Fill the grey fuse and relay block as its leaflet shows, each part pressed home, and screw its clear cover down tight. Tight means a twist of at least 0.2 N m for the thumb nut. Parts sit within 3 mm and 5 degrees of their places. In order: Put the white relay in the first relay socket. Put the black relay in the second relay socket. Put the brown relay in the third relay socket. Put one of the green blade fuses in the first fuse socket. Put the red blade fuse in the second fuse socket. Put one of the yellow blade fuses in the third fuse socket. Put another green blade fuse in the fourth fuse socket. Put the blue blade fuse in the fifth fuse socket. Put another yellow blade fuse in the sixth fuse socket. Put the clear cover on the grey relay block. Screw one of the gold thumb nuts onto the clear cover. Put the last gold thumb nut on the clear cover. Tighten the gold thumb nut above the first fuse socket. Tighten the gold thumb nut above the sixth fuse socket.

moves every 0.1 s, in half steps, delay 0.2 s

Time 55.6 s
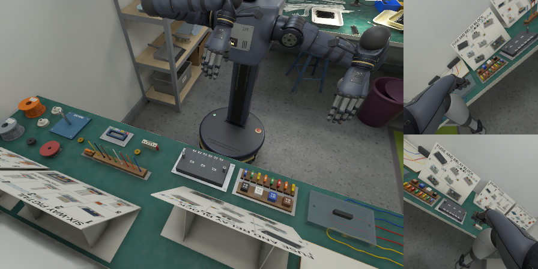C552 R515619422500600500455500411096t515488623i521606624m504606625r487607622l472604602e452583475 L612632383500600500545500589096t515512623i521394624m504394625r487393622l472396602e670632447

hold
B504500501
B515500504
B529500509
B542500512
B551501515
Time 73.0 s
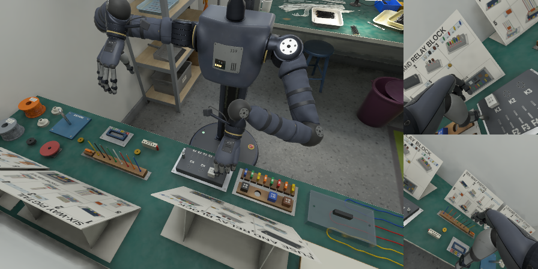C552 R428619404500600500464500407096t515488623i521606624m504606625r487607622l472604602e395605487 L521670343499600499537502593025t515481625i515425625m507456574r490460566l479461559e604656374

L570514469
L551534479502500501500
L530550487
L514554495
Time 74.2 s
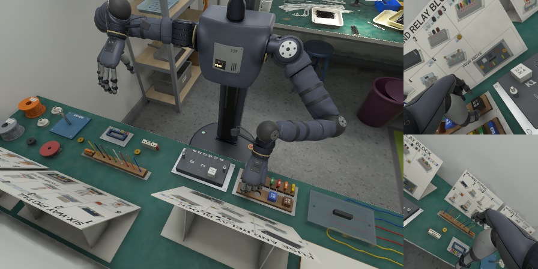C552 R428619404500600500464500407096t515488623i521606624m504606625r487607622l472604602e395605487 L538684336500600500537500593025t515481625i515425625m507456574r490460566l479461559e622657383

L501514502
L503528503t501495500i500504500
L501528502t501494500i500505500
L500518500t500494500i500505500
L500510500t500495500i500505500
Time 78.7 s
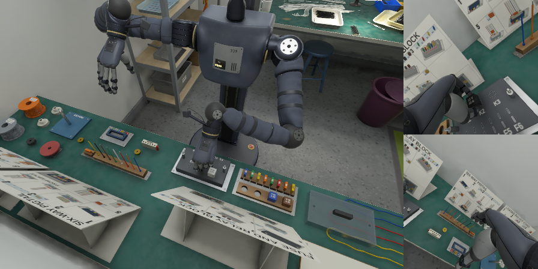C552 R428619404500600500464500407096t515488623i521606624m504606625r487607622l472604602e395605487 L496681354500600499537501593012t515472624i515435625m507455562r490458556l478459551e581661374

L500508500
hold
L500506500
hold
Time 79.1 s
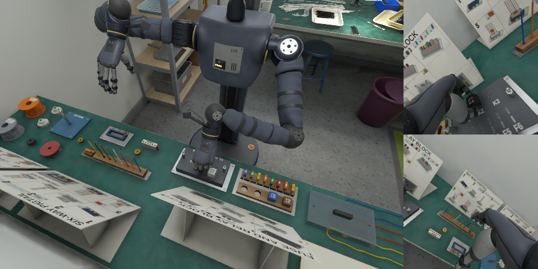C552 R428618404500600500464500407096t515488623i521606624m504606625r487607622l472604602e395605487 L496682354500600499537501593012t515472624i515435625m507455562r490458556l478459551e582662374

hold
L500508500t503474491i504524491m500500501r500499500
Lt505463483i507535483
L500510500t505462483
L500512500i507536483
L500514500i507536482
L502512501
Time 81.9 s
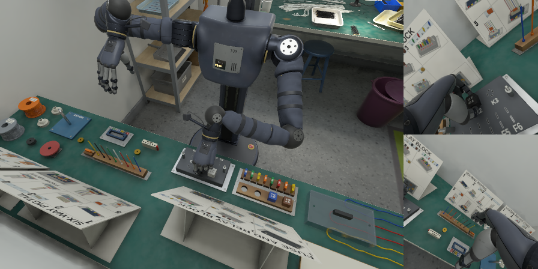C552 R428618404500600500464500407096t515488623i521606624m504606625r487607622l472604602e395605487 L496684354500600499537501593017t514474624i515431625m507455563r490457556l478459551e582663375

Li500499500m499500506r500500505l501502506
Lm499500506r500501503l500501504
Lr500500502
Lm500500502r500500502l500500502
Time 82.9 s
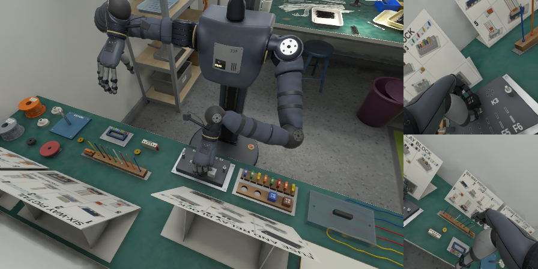C552 R428619404500600500464500407096t515488623i521606624m504606625r487607622l472604602e395605487 L496684354500600499537501593021t515478624i515428625m506456574r490459565l479460559e582663375

L514438495e501470482
L532440488t500503500i500497500e520468480
L559462474
L579486468
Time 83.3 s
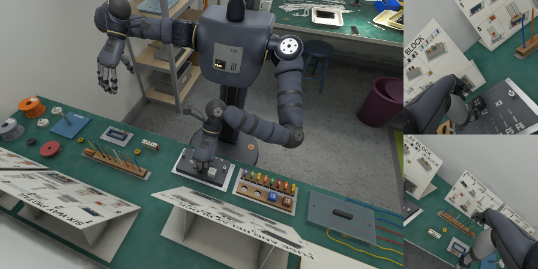C552 R428619404500600500464500407096t515488623i521606624m504606625r487607622l472604602e395605487 L499672353500600499537501593022t515479624i515427625m506456574r490460566l479461560e583657371

L591496462
L593500461
L593500461
L595500462
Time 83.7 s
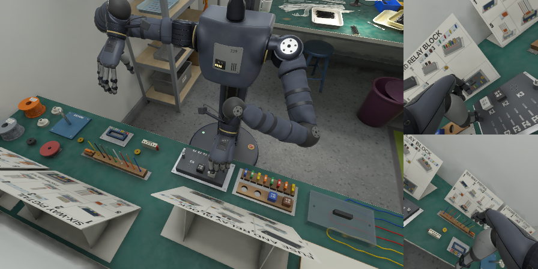C552 R428619404500600500464500407096t515488623i521606624m504606625r487607622l472604602e395605487 L516670346500600499537501593025t515481624i515425625m506456574r490460566l479461560e601656373

L596500460e594476529
L596500460e589470532
L593500461e583470537
L593500461
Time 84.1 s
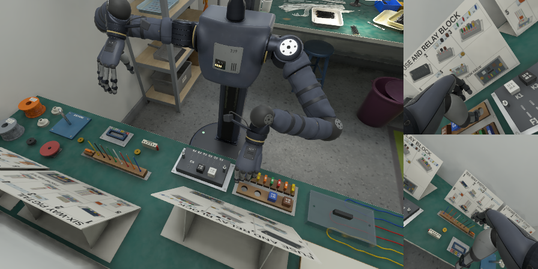C552 R428619404500600500464500407096t515488623i521606624m504606625r487607622l472604602e395605487 L536670337500600499537501593026t515481624i515425625m506456574r490460566l479461560e621651379

L593500461
L595502462
L591504462
L582508466
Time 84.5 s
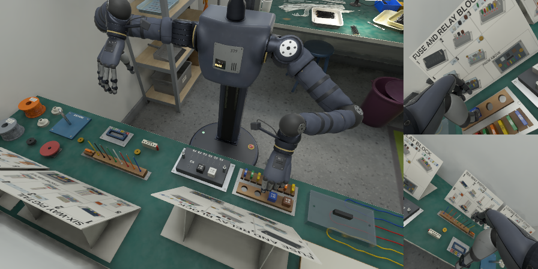C552 R428619404500600500464500407096t515488623i521606624m504606625r487607622l472604602e395605487 L557670328500600499537501593026t515481624i515425625m506456574r490460566l479461560e637644388

L561528475
L540548484
L519556491
L505550497
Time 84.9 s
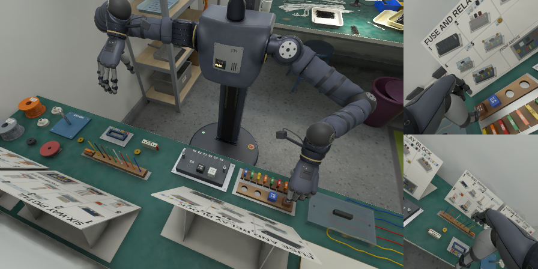C552 R428619404500600500464500407096t515488623i521606624m504606625r487607622l472604602e395605487 L574676322500600500537500593026t515481624i515425625m506456574r490460566l479461560e645640395

L499532502
L500514500
hold
L500502500502500501500
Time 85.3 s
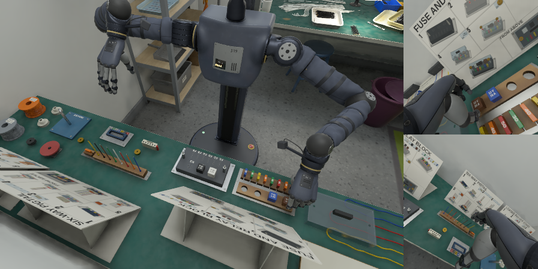C552 R428619404500600500464500407096t515488623i521606624m504606625r487607622l472604602e395605487 L574684321500600499537501593026t515481624i515425625m506456574r490460566l479461560e645641396

hold
hold
hold
L499514504
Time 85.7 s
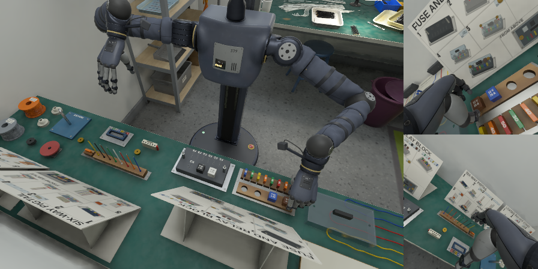C552 R428619404500600500464500407096t515488623i521606624m504606625r487607622l472604602e395605487 L574684321500600500537500593026t515481624i515425625m506456574r490460566l479461560e645641396

L500526506t500496500i500503500
L501526504i500504500
L500518500
L500510500t500497500i500504500
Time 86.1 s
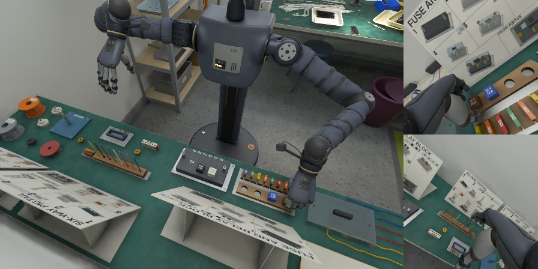C552 R428619404500600500464500407096t515488623i521606624m504606625r487607622l472604602e395605487 L575689322500600500537500593021t515478624i516428625m506456574r490460566l479461560e645642397

L500504500i500504500
L500500500t500498500
Lt500498500i500504500
Lt500497500
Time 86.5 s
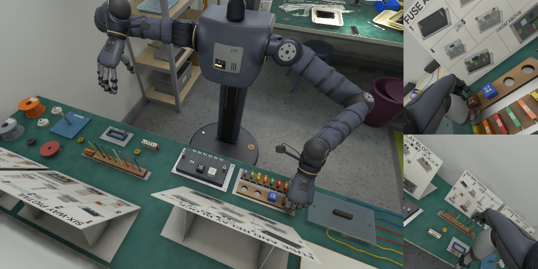C552 R428619404500600500464500407096t515488623i521606624m504606625r487607622l472604602e395605487 L574690322500600500537500593017t515476624i516431625m506456574r490460566l479461560e645643397

Li500504500
Lt500497500i500502500
Lt500496500i500505499m500500499r500500499l500500499
L500494500t501490498i501511497m500500497r500500497l501500497
L500472500t501485496i502516495
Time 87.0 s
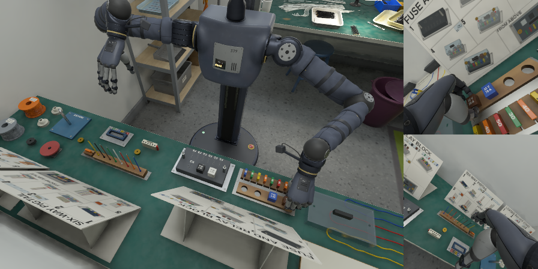C552 R428619404500600500464500407096t515488623i521606624m504606625r487607622l472604602e395605487 L574689322500600500537500593014t515474624i516433626m506456574r490460566l479461560e645643397

L500446500m500500497r500500497l501499497
L500430500t501483495i502516495m500500497r500500497l501499497
L498424501m500500497r500500497
L486424507m500500497r500500497l500500498
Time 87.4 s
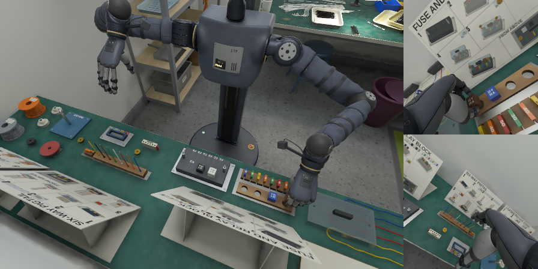C552 R428619404500600500464500407096t515488623i521606624m504606625r487607622l472604602e395605487 L574680322500600500537500593012t515473624i516435625m506456570r490460562l479460556e645640396

L470434513m500500497r500500497l500500498
L442458522
L421482531m500500497r500499498l500499498
L407496537
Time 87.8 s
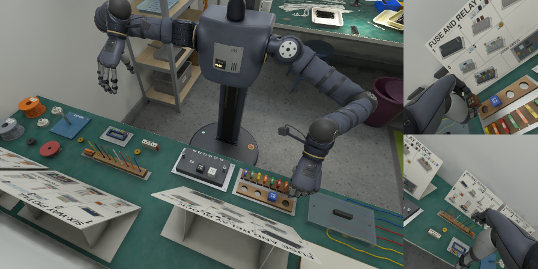C552 R428618404500600500464500407096t515488623i521606624m504606625r487607622l472604602e395605487 L567666325499600500537500593012t515472624i515435625m506456567r490460559l479460553e641640391

L403500538m500500497r500499498e436528454
L402500540
L404500540m500499498r500499499l500499499
L402500540
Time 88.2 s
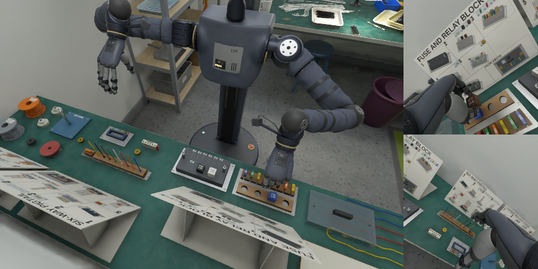C552 R428619404500600500464500407096t515488623i521606624m504606625r487607622l472604602e395605487 L547665333500600500537500593012t515472624i515435625m506456564r490459557l479459552e627647381

L402500540
L402500540r499499499
L403500538
L403498538
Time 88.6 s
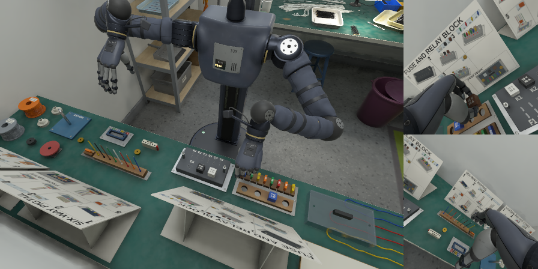C552 R428619404500600500464500407096t515488623i521606624m504606625r487607622l472604602e395605487 L523666343500600500537500593012t515472624i515435625m506455562r490458556l478458551e607652373

L404498540
L404500540
L405502538e406496493
L410504536
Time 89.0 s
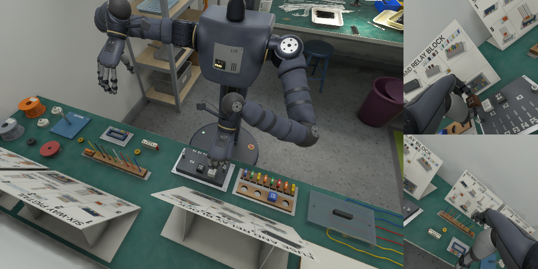C552 R428619404500600500464500407096t515488623i521606624m504606625r487607622l472604602e395605487 L504666350500600500537500593012t515472624i515435625m506455562r490458556l478458551e585654369

L421512532
L442534524
L465554515
L485560508
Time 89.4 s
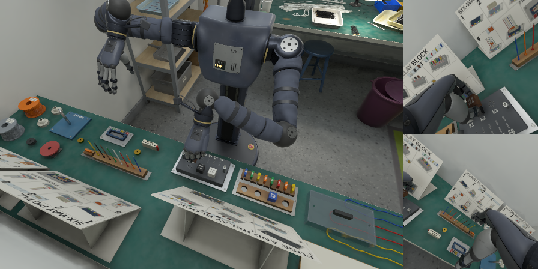C552 R428619404500600500464500407096t515488623i521606624m504606625r487607622l472604602e395605487 L486671357500600500537500593012t515472624i515435625m506455562r490458556l478458551e569654371

L498552501
L502532499
L500514500
hold
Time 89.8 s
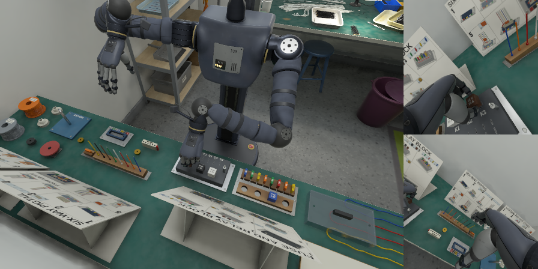C552 R428619404500600500464500407096t515488623i521606624m504606625r487607622l472604602e395605487 L485680358500600500537500593012t515472624i515435625m506455562r490458556l478458551e570660373

hold
L502500501
hold
hold
hold
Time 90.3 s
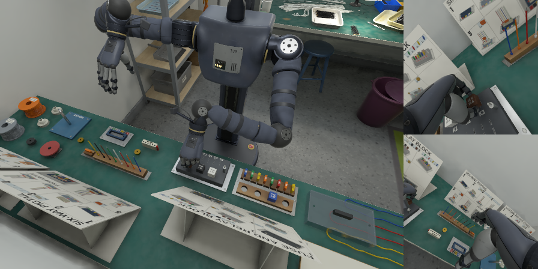C552 R428619404500600500464500407096t515488623i521606624m504606625r487607622l472604602e395605487 L485681358500600500537500593012t515472624i515435625m506455562r490458556l478458551e570660374

hold
L502502501500502500500
L502506501
L502510501
L500510500
L500508500
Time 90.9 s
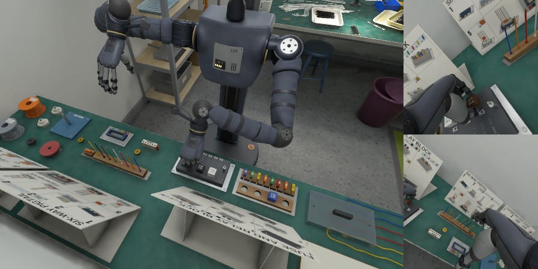C552 R428619404500600500464500407096t515488623i521606624m504606625r487607622l472604602e395605487 L485681358500600500538500592012t515472624i515435625m506455562r490458556l478458551e571660374

hold
hold
Lt500484495r500499500
hold
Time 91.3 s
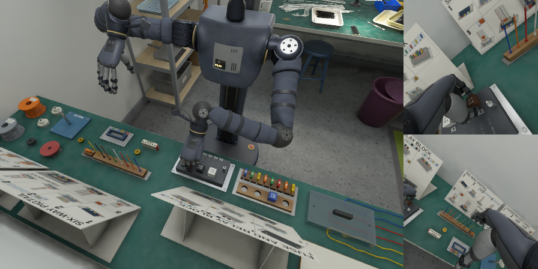C552 R428619404500600500464500407096t515488623i521606624m504606625r487607622l472604602e395605487 L485682358500600500538500593012t515472624i515435625m506455562r490458556l478458551e571661374

hold
L500504500t502474491i505526490m500500501
L500506500t504463484i507536483
Lt504463483i506537481
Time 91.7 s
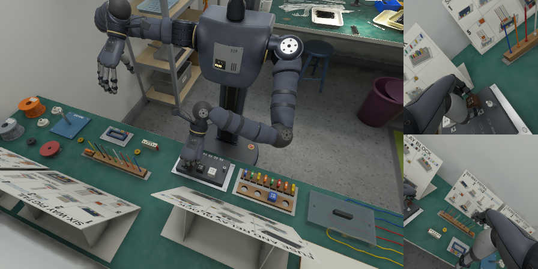C552 R428619404500600500464500407096t515488623i521606624m504606625r487607622l472604602e395605487 L485682358500600500538500593012t514472624i515435625m506455562r490457556l478458551e571661374

L499508502i503536481
L499512502t504463483m500500499
L502514501
L502516501e506500500
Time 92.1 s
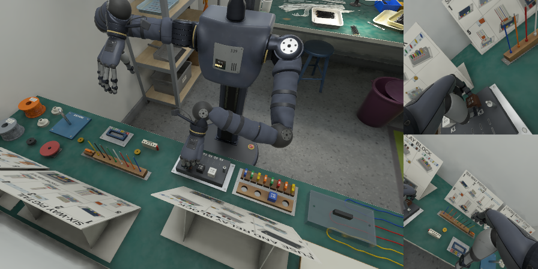C552 R428619404500600500464500407096t515488623i521606624m504606625r487607622l472604602e395605487 L485683358500600500538500593011t514471624i516435625m506455563r490457556l478458551e571661374

L502520501
L502522499
L502524499
L502528501
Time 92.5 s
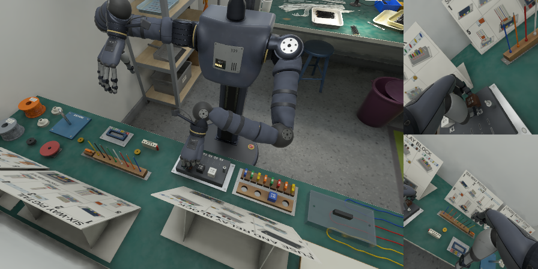C552 R428618405500600500464500407096t515488623i521606624m504606625r487607622l472604602e395605487 L485684358499600499538501593011t514471624i516435625m506455562r490457556l478458551e572661374

L500528500
L502524501
hold
hold
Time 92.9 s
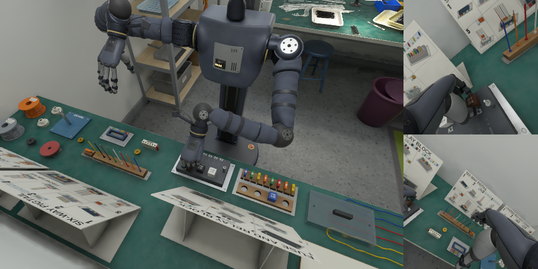C552 R429618405500600500464500407096t515488623i521606624m504606625r487607622l472604602e395605487 L485685358499600499538501593011t514471623i516435625m506455562r490457556l478458551e572661374

L502510499
L502498501
L500498500
L500498500t504472489i505529488
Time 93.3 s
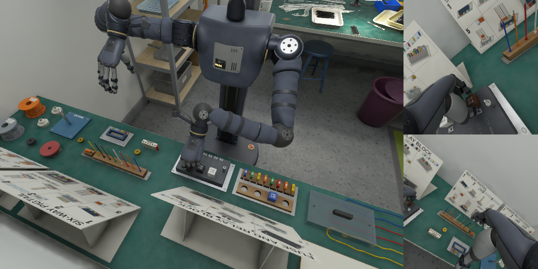C552 R428619404500600500464500407096t515488623i521606624m504606625r487607622l472604602e395605487 L485684358500600500538500593011t514471624i516435625m506455562r490457556l478458551e572661374

Lt501490497i501510497
Lt500501500i501499500
Lt500502500i501498500
Lt500503500i500497500
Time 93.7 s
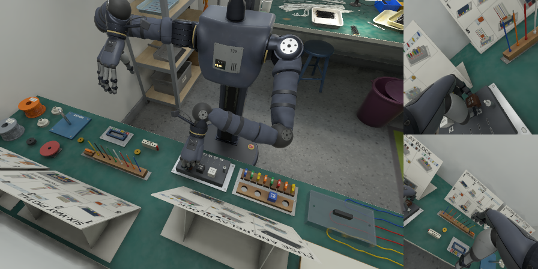C552 R428619404500600500464500407096t515488623i521606624m504606625r487607622l472604602e395605487 L485684358500600500538500592013t514473624i515434625m506455562r490457556l478458551e571661374

Lt500503500i500497500
Lt501505500i500495500m500501505r500501502l500502504
Lt501503500i500497500m500502507r500502506l500501503
Lm500502508r500501504l501502506
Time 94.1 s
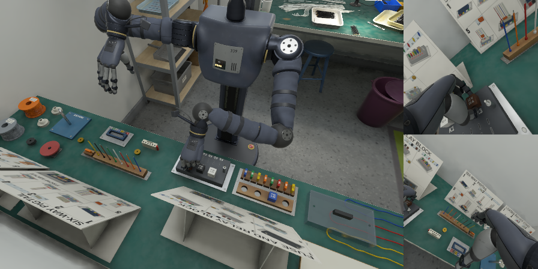C552 R428618404500600500464500407096t515488623i521606624m504606625r487607622l472604602e395605487 L485684358500600500538500593019t514476624i516430625m506455563r490457557l478459552e571661374

Lm500500506l501501504
Lt500500501m500500505r500500502l501501504
hold
Lm500500502r500500502l500500502
